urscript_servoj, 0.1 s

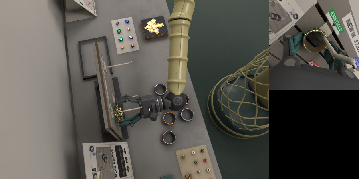R joints 79 32 79 90 -15 75 72, 999 -131 242, 97 -23 0, -19 -80 57, 81. Torso joints 780. Base. Camera 994 88 1063, -10 -32 -94, -91 41 -4
servoj([1.3840, 0.5498, 1.3736, 1.5781, -0.2532, 1.3117, 1.2641])
rq_move(70)
set_torso([0.780])
set_base([0.000, 0.000, 0.0000])

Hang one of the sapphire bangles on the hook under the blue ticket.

servoj([1.3915, 0.5565, 1.3924, 1.6594, -0.1439, 1.4077, 1.2042])
set_base([0.000, 0.000, -0.0004])
